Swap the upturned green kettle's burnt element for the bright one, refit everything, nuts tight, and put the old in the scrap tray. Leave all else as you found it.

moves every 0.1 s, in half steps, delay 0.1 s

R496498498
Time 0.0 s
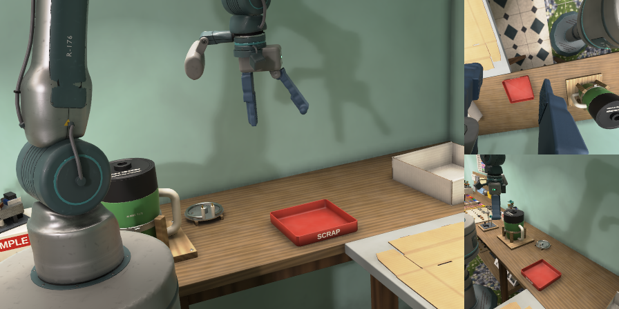C519 R501586555500600500401500515090e434481501

R496502498
R497514499e501518502
R499532498e501536502
R499546498e501546502
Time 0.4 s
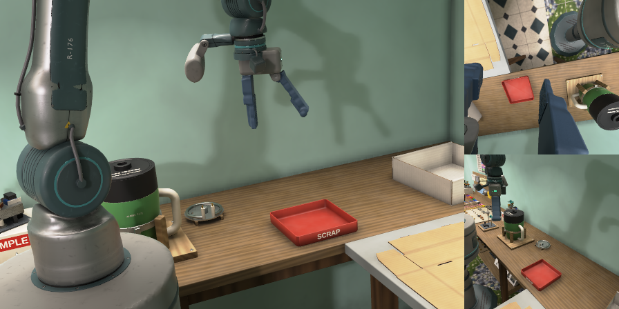C519 R501588555500600500401500515090e434482501

R498552497e504546502
R496550498e504544502
R496540498e501542502
R497534499e500540500
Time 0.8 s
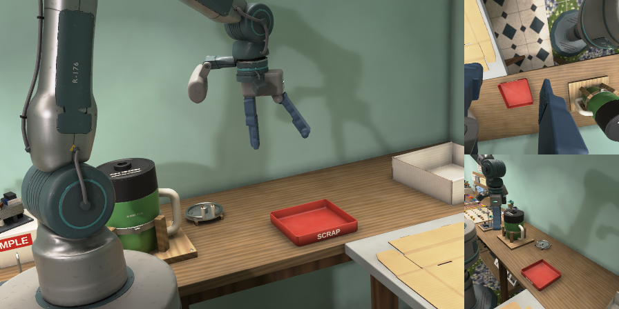C519 R501599555500600500401500515090e435492502

R497536499e500542500
R499536498e500544500
R498528497e496542498
hold
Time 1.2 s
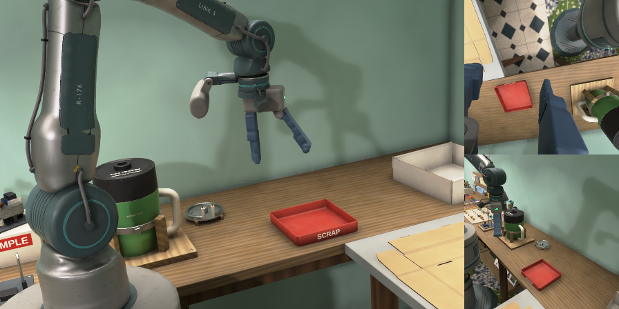C519 R501607555500600500401500515090e434500502

hold
hold
hold
R497500499
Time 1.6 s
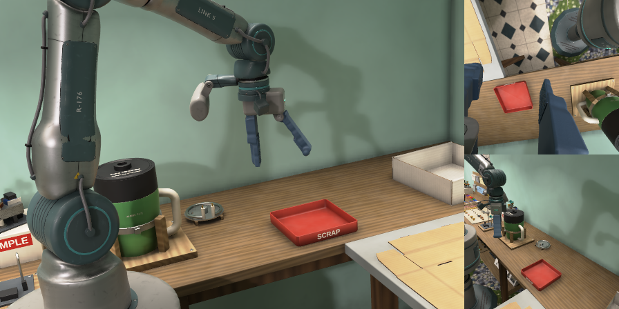C519 R501608555500600500401500515090e434503501

R497498499500500500465
R493490500
R488482503500498500500
R466472510500496500500
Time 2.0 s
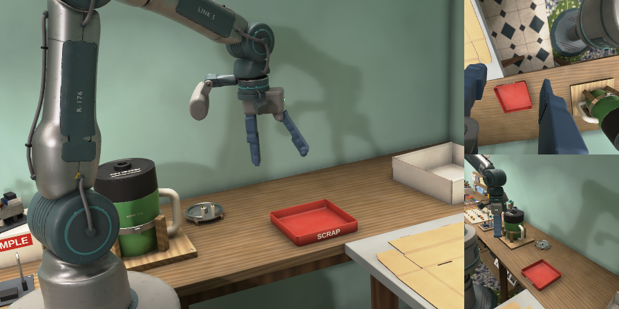C519 R500607556500600500401500515076e434503501

R440468521500494500500
R410468533501490502500
R392474542499484503500
R382482546498482504500
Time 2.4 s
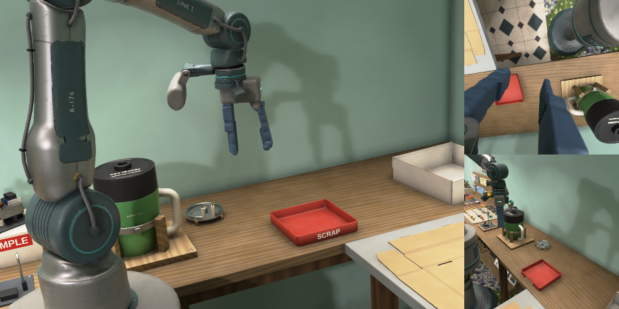C519 R486601561500600500400500509055e427502498

R379488548499480506500
R376494547500478507500
R375496546500476507500
R376500547500476507500
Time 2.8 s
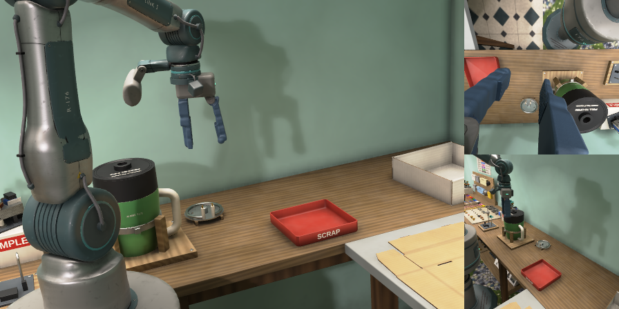C519 R461599571498600498400497493055e421501495

R377504549502476506500
R377508549502478506500
R377512549502480506500
R382520546500482507500
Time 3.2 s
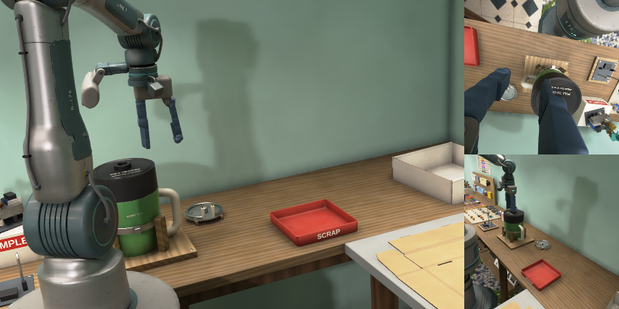C519 R436601581495600497403495477055e420501496

R390526543502484506500
R414534533502490506500
R443538522500494504500
R473532510
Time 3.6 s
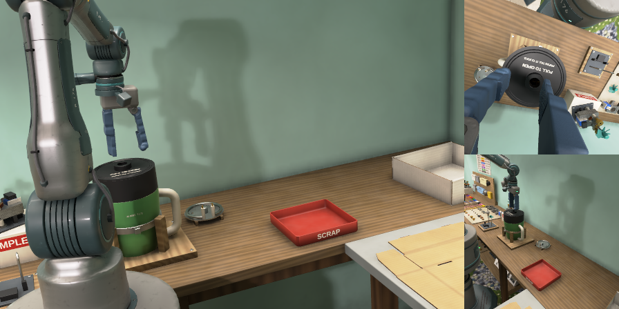C519 R415607590493600496406492468055e418502505

R490522504
R499510498
hold
hold
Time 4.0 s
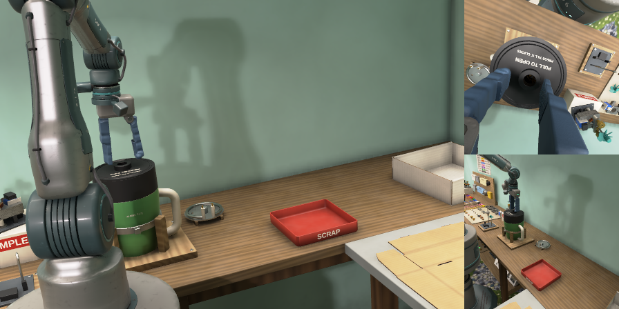C519 R413611591492600496406491467055e418503509

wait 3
R501498494
hold
R501496497
hold
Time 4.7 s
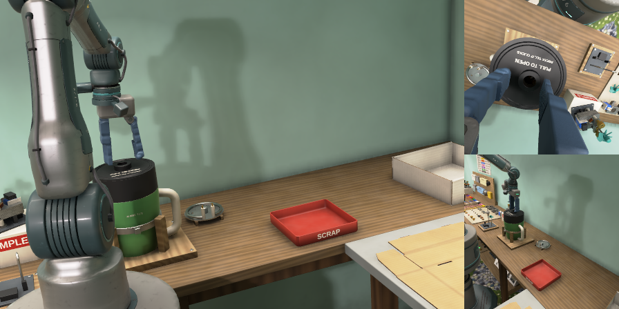C519 R413611590492600497406491467055e418503508

hold
R501508497503498501500
R499516498
R502520499
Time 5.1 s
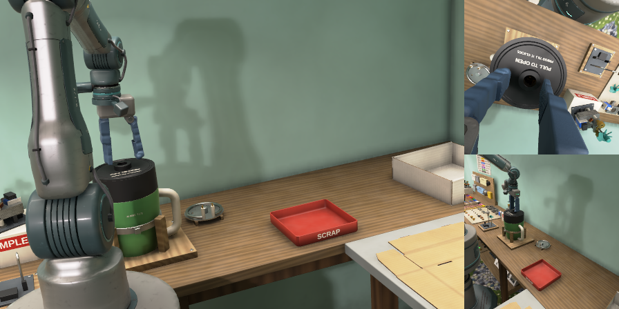C519 R413612590492600497406491467055e418503508

R503516501
R503510498
hold
hold
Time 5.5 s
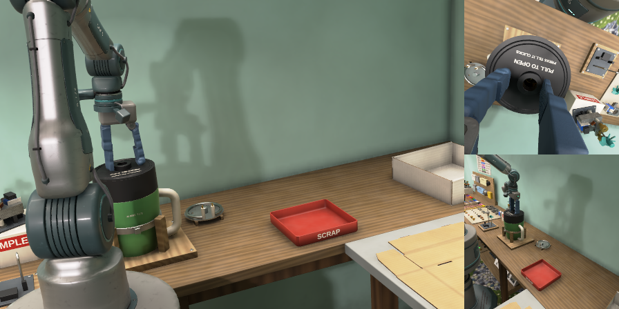C519 R413615591492600498406491466055e418503510

hold
R502498499500500500490
R502498499500500500490
R502498499500500500490
hold
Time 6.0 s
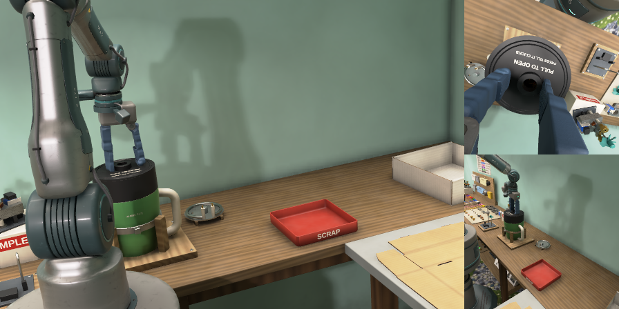C519 R413615591492600498406492466050e418503510

R502498499498500501460
R502498499500500500490
R502498499501500502490
R501498497501500502490
